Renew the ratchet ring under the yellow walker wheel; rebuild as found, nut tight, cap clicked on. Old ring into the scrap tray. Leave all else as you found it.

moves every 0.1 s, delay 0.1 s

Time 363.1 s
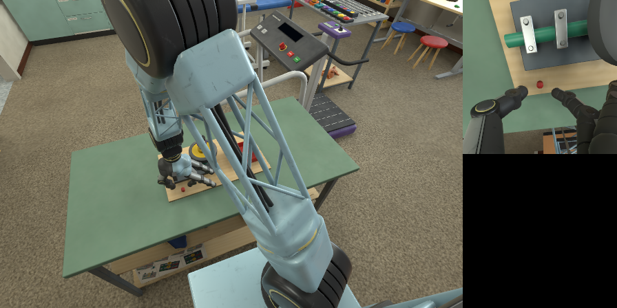C550 R453689372500600500599500516046t500464676i530625657m500533678r470624657e484520323 E480550

hold
R501500500
hold
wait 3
R501506500t500504500m500496500
R502512501t500505500m500495500
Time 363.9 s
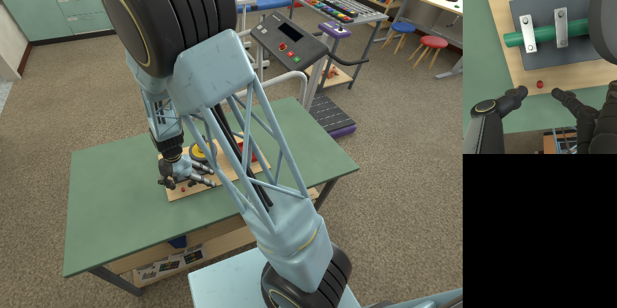C550 R453689373500600500599500516046t500464676i530625657m500533678r470624657e484520324 E480550

R502516501t500505500m500495500
R501514501t500505500m500495500
R500511499t500503499m500496499
R500507500t500509497i500496503m500486496r500496504
R500503500t500502500i500500499m500499500r500501500
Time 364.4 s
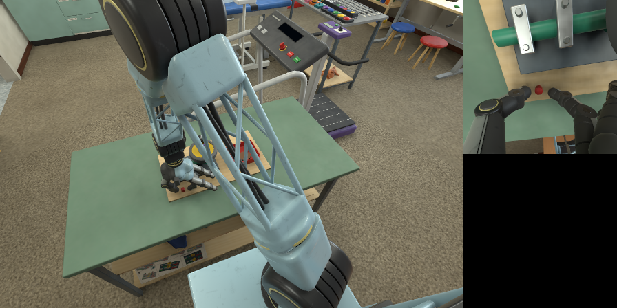C550 R453696373500600500599500516031t500471675i530624657m500525677r470624657e481524328 E480550

R501502500t500506499i500498502m500492498r500498502
Rt500499501i500503498m500505502r500501499
Rt500498502
R501502500t500497502r500502498
Rm500504501
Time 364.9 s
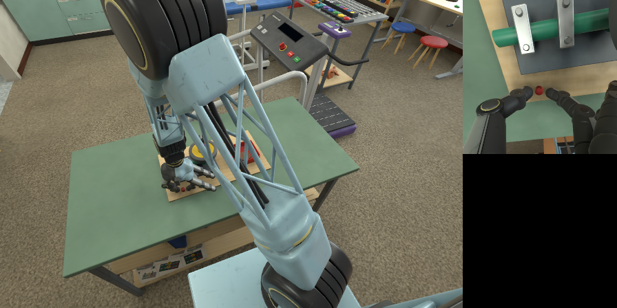C550 R453696373499600500599501516024t500474675i530625657m500522677r470623659e481524328 E480550

Rm500504501
Rt500502501m500498501
Rt500504501m500497501
Rt500504500
Rt500506500m500495500
Rt500506500m500495500
Rt500506500m500495500
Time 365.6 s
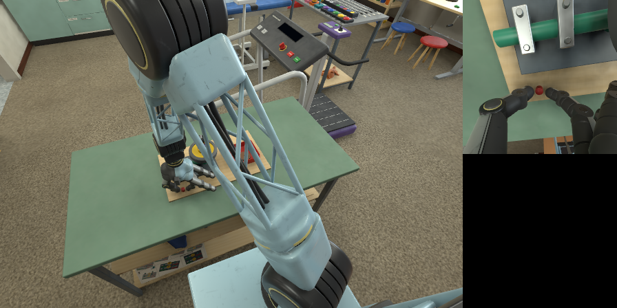C550 R453696373499600500599501516020t500477676i530625657m500520678r470622659e481524328 E480550

Rt500506500m500495500
Rt500507499m500495500
Rt500504499m500498500
Rt500504498i500499501m500496498r500502498
Rt500506498i500495505m500493497r500498502
Rt500506498i500491507r500494505
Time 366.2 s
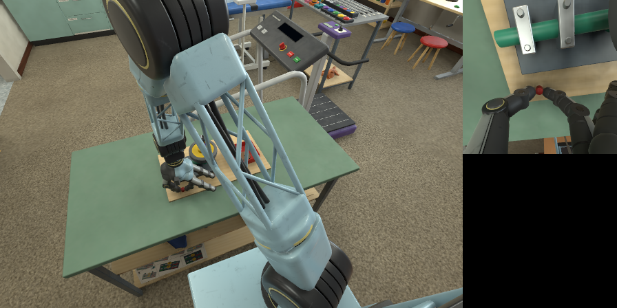C550 R453696373499600500599501516013t500480676i530625657m500515678r470622659e482524329 E480550

R502502500t500507498i500491507r500493506
R502500500i500492506r500494505
R501494500i500492505r500496503
R501483499500500499500t500506498i500492505r500497502
R501468501i500492505m500493497r500498501
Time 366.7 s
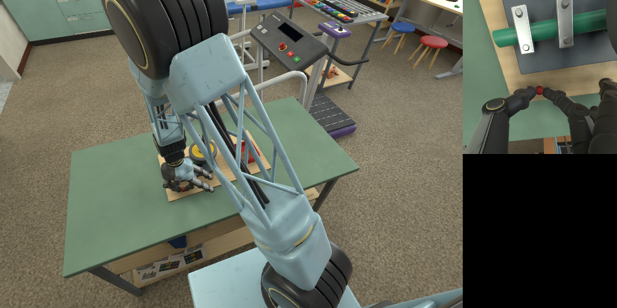C550 R453695373499600500599501516011t500481676i530612667m500515678r470613667e482523328 E480550

R502455503i500492505
R505447509e530476476
R508444515
R514447525i500497501
R518452532
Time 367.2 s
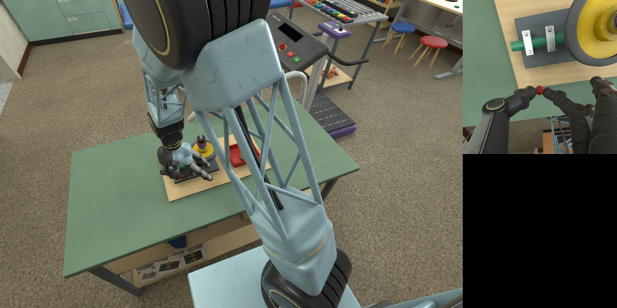C550 R455673376500600500599500516011t500481676i530602673m500515678r470606672e494513317 E480550

R522459539
R525465544
R526469545
R525473542
R520478535
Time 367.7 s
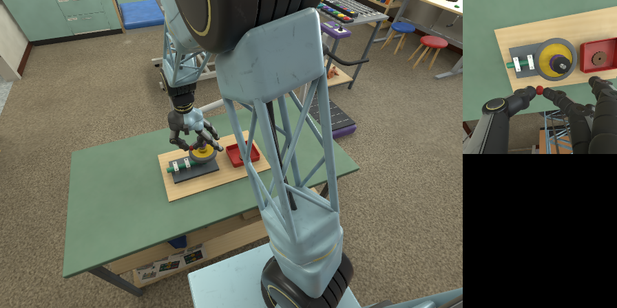C550 R466653395500600500599500516011t500481676i530600674m500515678r470606672e504509316 E480550

R514485525
R508491515
R504495507
hold
R500500501
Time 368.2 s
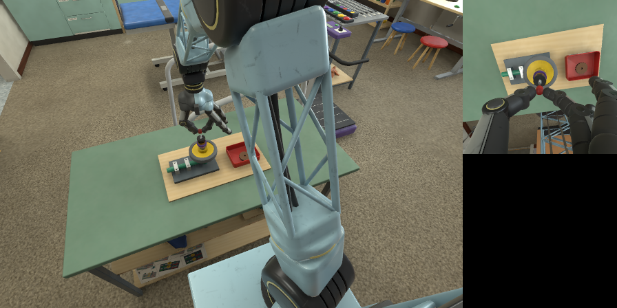C550 R472645407500600500599500516011t500481676i530600674m500515678r470606672e507509319 E480550

hold
hold
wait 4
R499504501
R499509501
R499510501
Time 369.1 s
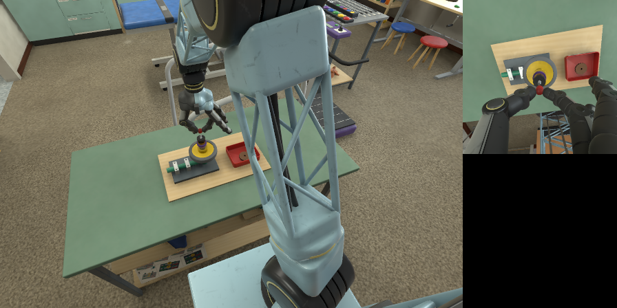C550 R472646407500600500599500516011t500481676i530600674m500515678r470606672e506509319 E480550

R500508500
R500506500
R500506500
R500505500
R500504500
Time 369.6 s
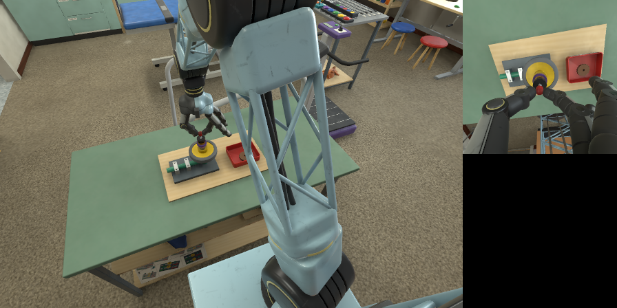C550 R472650407500600500599500516011t500481676i530600674m500515678r470606672e505511321 E480550

R500504500
R500504500
R500503500
hold
hold
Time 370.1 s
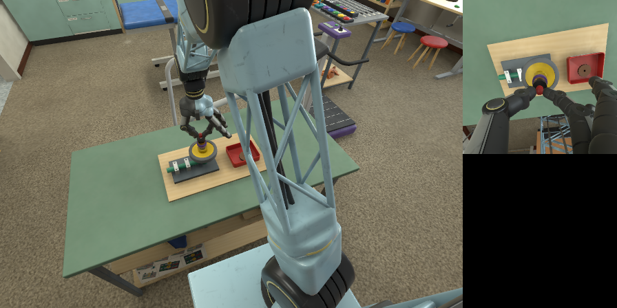C550 R472652407500600500599500516011t500481676i530600674m500515678r470606672e504511322 E480550

hold
Rt500503499m500496499r500503498
R500499500t500499500m500499500r500501500
Rm500501500
Rt500499500
Rt500499500m500501500r500499500
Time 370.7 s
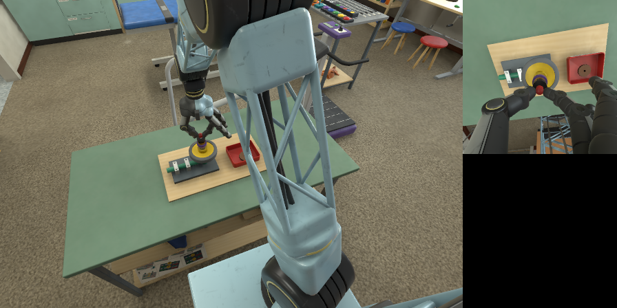C550 R472652407500600500599500516014t500480676i530600674m500517678r470606672e504511322 E480550

Rt500498500i500502499m500501500r500499501
R501498500t500496500m500504500r500498501
R501497500t500497500r500499501
R501495500i500510494r500508494
R501494501i500514491r500516489
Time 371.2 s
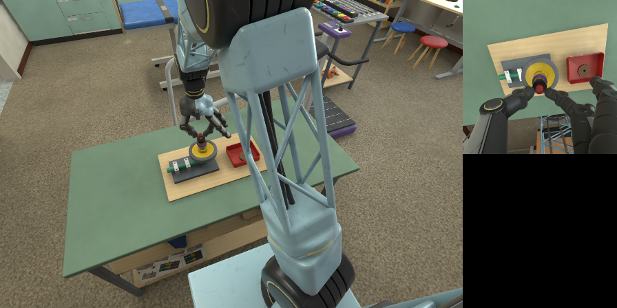C550 R472651407500600500599500516020t500477676i530601673m500520678r470602674e504511322 E480550

R501494501i500514491r500512491
R500495500i500511492r500514489
Ri500508494r500510491
R500499500i500507495r500508493
Ri500505496
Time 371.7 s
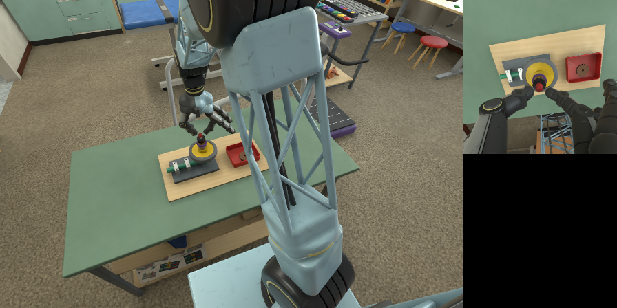C550 R472649407500600500599500516022t500476676i530619661m500521678r470621661e505510321 E480550

Ri500503498
hold
Rt500504500m500496500
R500499500t500506500m500495500
Rm500495500
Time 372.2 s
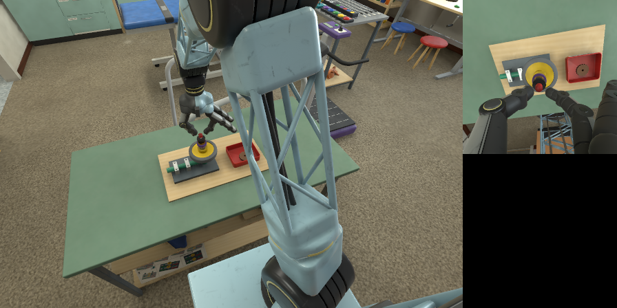C550 R472649407500600500599500516021t500477676i530623659m500520678r470624657e505510321 E480550

Rt500506500m500495500
R500501500t500506500m500495500
Rt500506500m500495500
R500503500t500506500m500494500
R500504500t500506500m500494500
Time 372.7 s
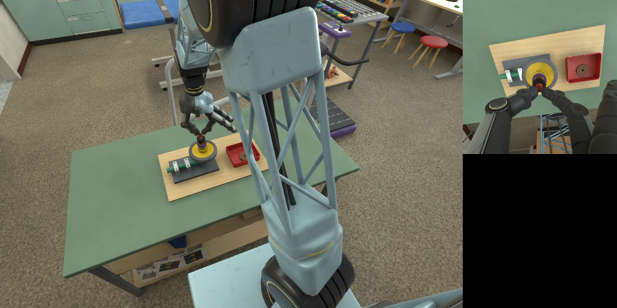C550 R472649407500600500599500516004t500485676i530623658m500513678r470624657e505510321 E480550

R500507500t500505498i500501499m500493497
R500509500t500505497i500499500m500492496r500497503
R501513500i500499501r500496504
R501516500r500495504
R501518499t500504499i500501499m500493498r500499501
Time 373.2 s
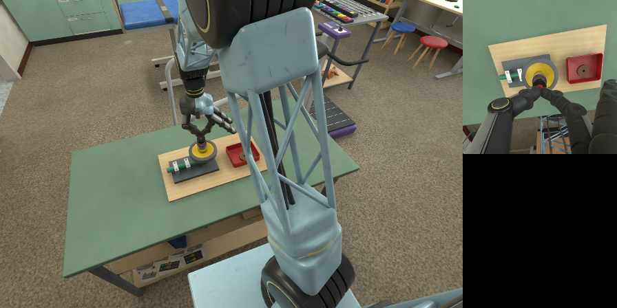C550 R472651408500600500599500516000t500489675i530620661m500510677r470623659e504511322 E480550

R501519499r500499500
R501516500r500499501
R501510500i500499501
R501505500
R501501500r500500499
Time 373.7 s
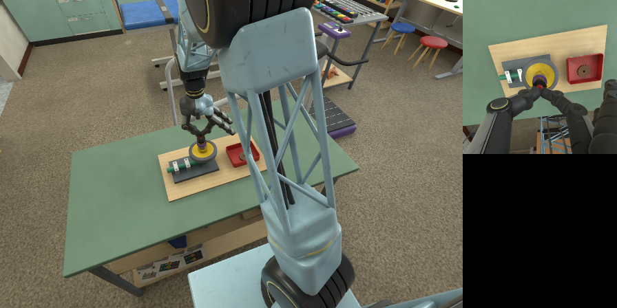C550 R472651408499600501599500516000t500489674i530621661m500510677r470620661e504511322 E480550

R501500500i500500499r500501499
Rr500500499
Rr500499501
R500501500m500493497
hold
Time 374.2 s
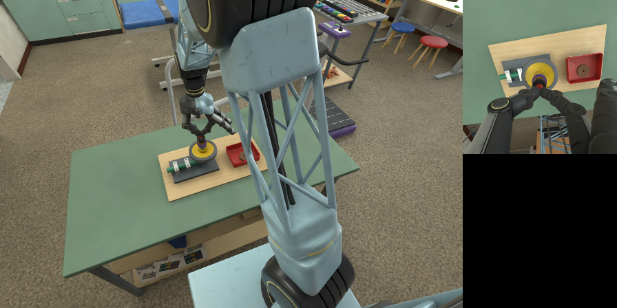C550 R472650408500600500599500516000t500489675i530615665m500509678r470619662e505511322 E480550

Rt500504499i500505496m500495498
R500499500t500501499i500502499m500498499
R500498500t500499500i500501500m500501500r500501499
R500498500
Rt500497500i500502498m500503500r500503498
Rt500493500i500506495m500506500r500504497
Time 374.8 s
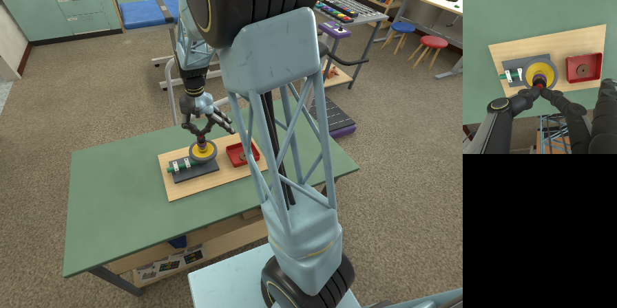C550 R472649407500600500599500516000t500488676i530616664m500510678r470619662e505511321 E480550

Rt500490500i500506495m500509500r500504497
R501504500t500491500i500508493m500509500
R501508500r500501498
R500510500
R500508500r500503497
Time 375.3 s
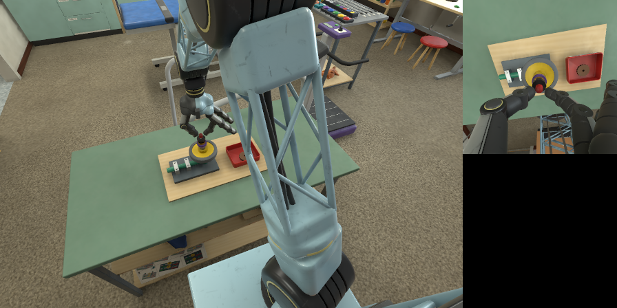C550 R472651408500600500599500516019t500478676i530623659m500520678r470622659e504511322 E480550

R500505499i500501499r500503497
R500503500r500503497
Rr500503497
Rr500503497
Rr500503497
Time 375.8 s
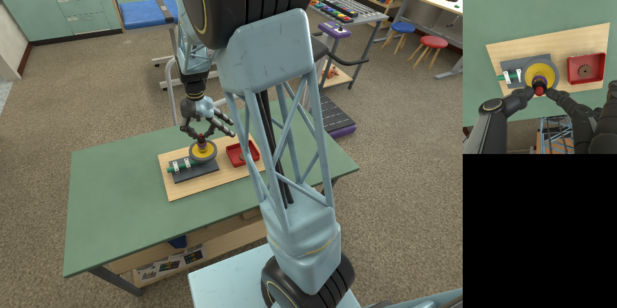C550 R472653407500600500599500516021t500477676i530624657m500521678r470619662e503512323 E480550

Rr500506495
Rr500507494
Rt500503500m500497500
Rt500504500m500495500
Rt500504500
Rt500504500m500495500
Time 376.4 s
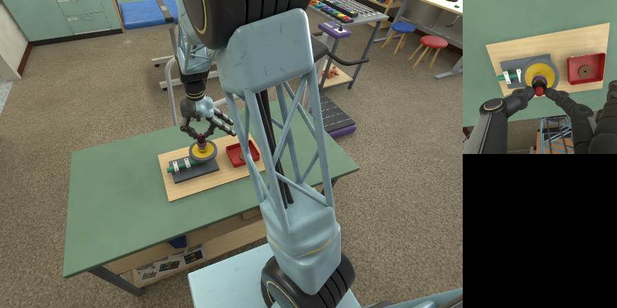C550 R472653407500600500599500516017t500479676i530625657m500519678r470624657e503512323 E480550

Rt500499500m500495500
Rt500501500m500499500
Rt500503499i500496503m500496498r500498502
Ri500493506m500497498r500495504
Rt500504499i500492506m500496499r500494505
R500499500i500493505m500496499
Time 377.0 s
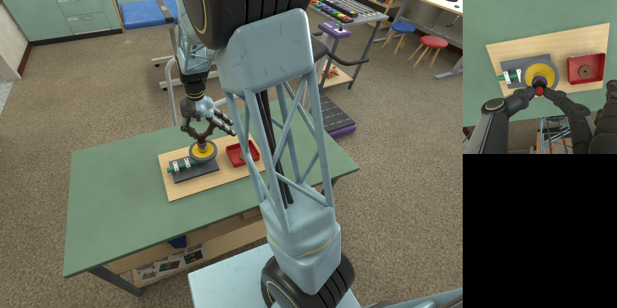C550 R472653407500600500599500516013t500480676i530621660m500516678r470622659e504512323 E480550

R500498500i500493505r500494504
R501497500r500494504
Rr500494504
hold
R500498500
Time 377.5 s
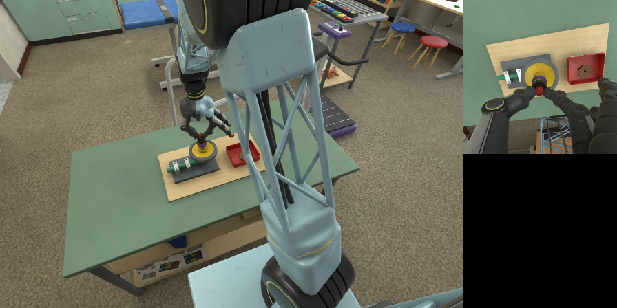C550 R472653407500600500599500516013t500480676i530612667m500516678r470613666e504512323 E480550

Ri500499501r500498502
hold
hold
Rt500503499m500497499r500499500
R500498500t500501500m500499500r500500499
Rt500499500m500501500r500501499
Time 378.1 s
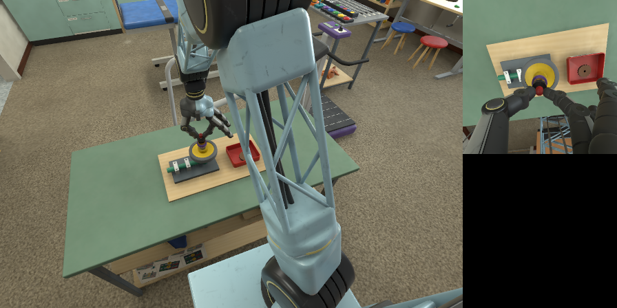C550 R472653407500600500599500516013t500480676i530611668m500516678r470610668e504511323 E480550

Ri500501500
Rt500499500m500501500
Rt500498500m500501500
R500499499t500497500i500499500m500503500
R500496499t500494500i500502498m500507500r500504497
